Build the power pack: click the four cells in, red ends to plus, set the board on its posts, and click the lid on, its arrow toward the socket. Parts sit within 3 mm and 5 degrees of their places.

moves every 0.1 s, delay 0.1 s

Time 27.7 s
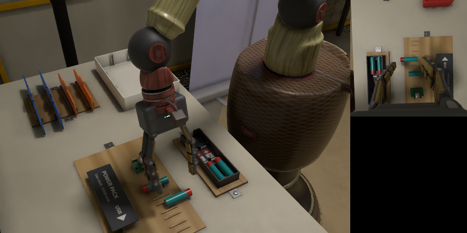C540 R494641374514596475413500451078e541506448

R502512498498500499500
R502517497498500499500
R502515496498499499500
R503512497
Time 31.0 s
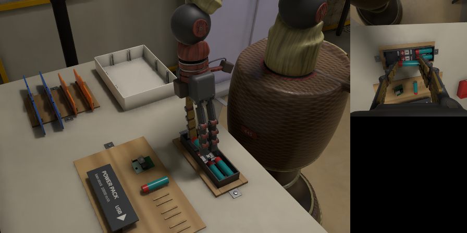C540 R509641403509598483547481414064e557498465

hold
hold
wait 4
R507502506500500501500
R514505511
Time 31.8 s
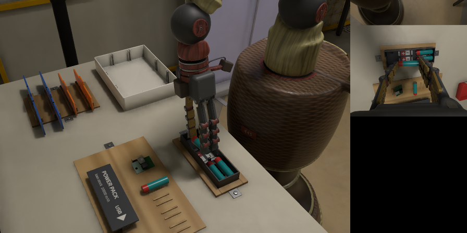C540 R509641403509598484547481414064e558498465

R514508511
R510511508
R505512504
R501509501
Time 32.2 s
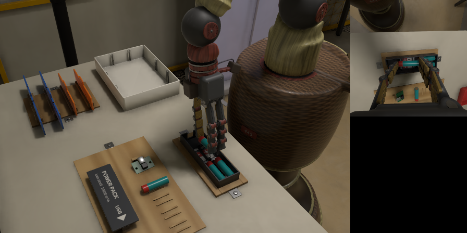C540 R515646407508598484547482414064e558499465

R500504501
hold
hold
R500499502500500500514
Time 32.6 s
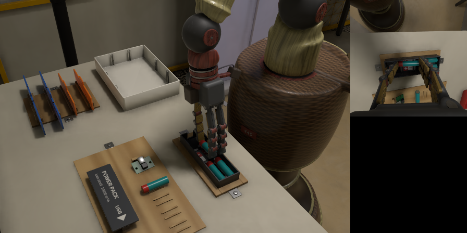C540 R515647407508598484547482414064e558499465

hold
R500499501
hold
hold
hold
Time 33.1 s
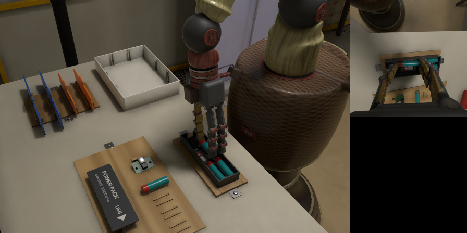C540 R515648407508598484547482414069e557499464

hold
hold
R500493501499499500500
R499484501
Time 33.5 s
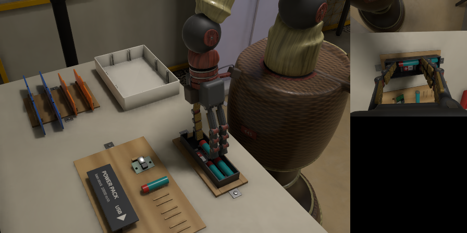C540 R515647407509598484548482414078e558499465

R492480496498491501500
R481484489495476502500
R471491482492465504500
R467497480491461505500
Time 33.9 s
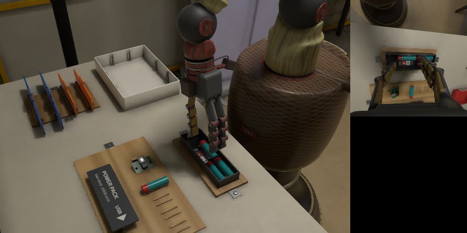C540 R509641403510598481567479429078e555499465

R467499479490460507500
R468499480488460508500
R468498480488460508500
R468498480488460509500
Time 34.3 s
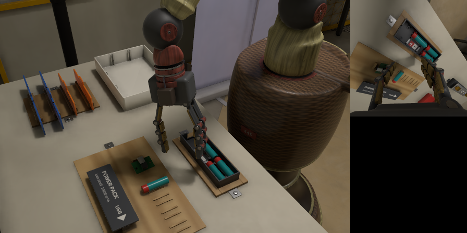C540 R495641394515595474597481484078e545506460

R470499481488463509500
R474499484489468509500
R480499488492476507500
R487498493494484505500
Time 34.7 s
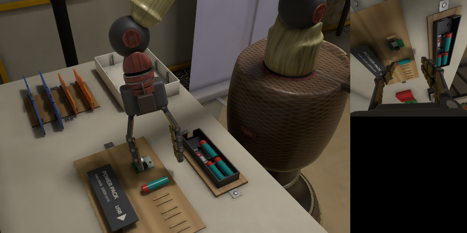C540 R481641385519593468591496540078e536512456

R493498496496491503500
hold
hold
hold
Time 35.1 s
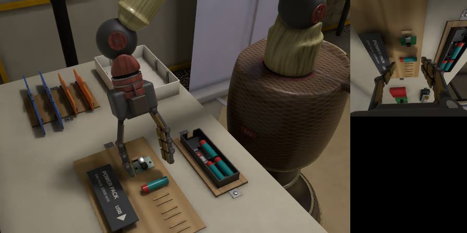C540 R479641384519592466588499548078e535513455

hold
hold
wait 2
R502505499
R503511496500499501500
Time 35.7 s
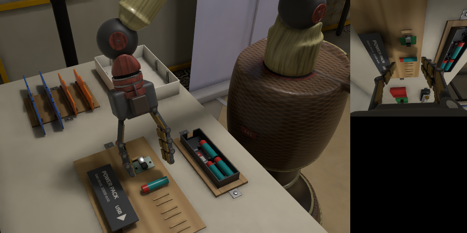C540 R480643383519592466588499548078e534514455

R504516494
R503516494500499500500
R503513496
R503507498
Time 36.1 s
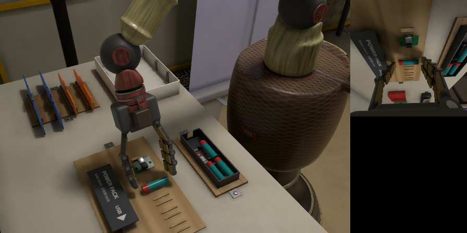C540 R481650380519592467587499549078e532517452

R502502500
hold
hold
R500499501500500500476
hold
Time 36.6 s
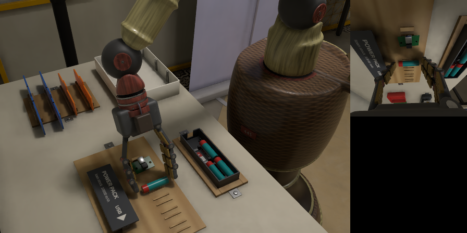C540 R481650380519592467587499549078e532518451

hold
hold
hold
hold
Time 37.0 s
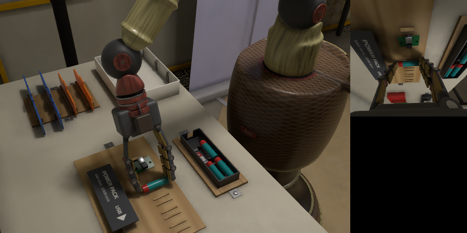C540 R481650380519592467587499549065e532518451

hold
hold
R501497501
R501488501
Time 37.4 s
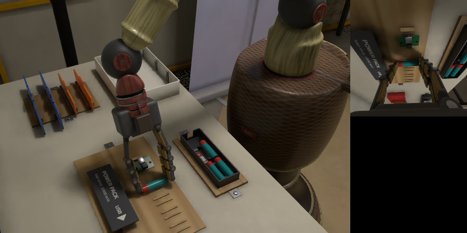C540 R481650380519592467587499549064e532518451

R502478502501503499500
R509473508504514496500
R518475515508526493500
R524484520511535492500
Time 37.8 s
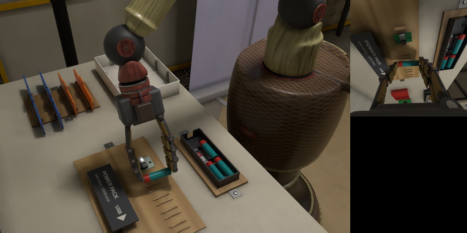C540 R485641383517593468595492529064e539511456

R526494523512539491500
R526500523512540490500
R526500522512541491500
R526500523511542492500
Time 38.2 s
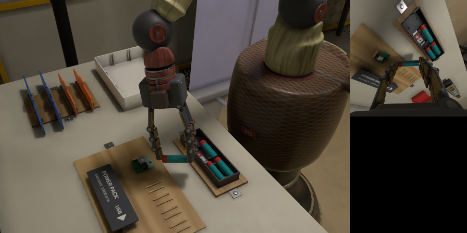C540 R498640394512596477589479460064e548504460

R527500523510541493500
R524500521509537494500
R519499517508531495500
R513499512506523497500
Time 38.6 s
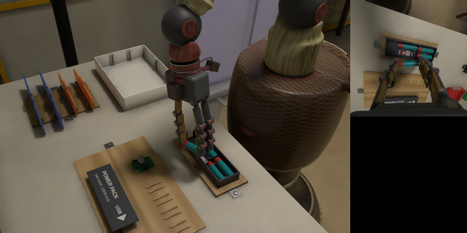C540 R507640402509598482555480419064e556499464

R509499508503514498500
R505499505501507499500
hold
hold
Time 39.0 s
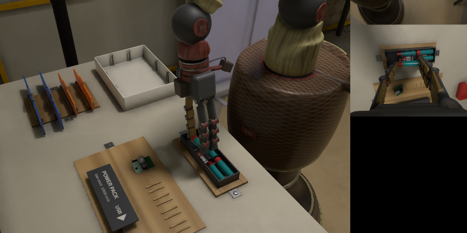C540 R509641403508598483547481414064e557498465

hold
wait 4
R500504502
R500510502
R500511502
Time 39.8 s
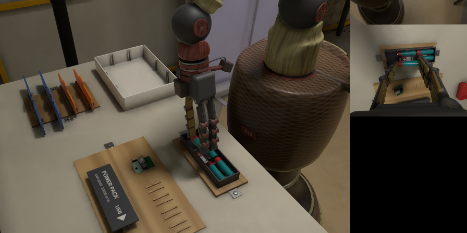C540 R509643404509598484547481414064e556499464

R500509501
R501507501
R501505501500499500500
R500502501
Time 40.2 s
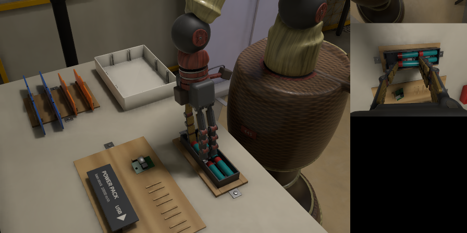C540 R509647404509598484548482414064e554501462

hold
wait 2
R500499502500500500511
hold
hold
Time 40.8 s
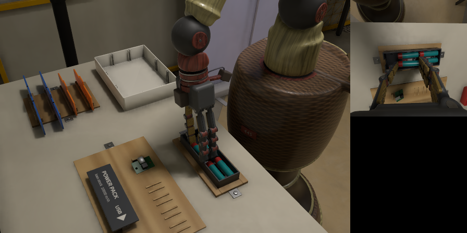C540 R509648404509598484548482414064e554501462

hold
hold
hold
R500494501
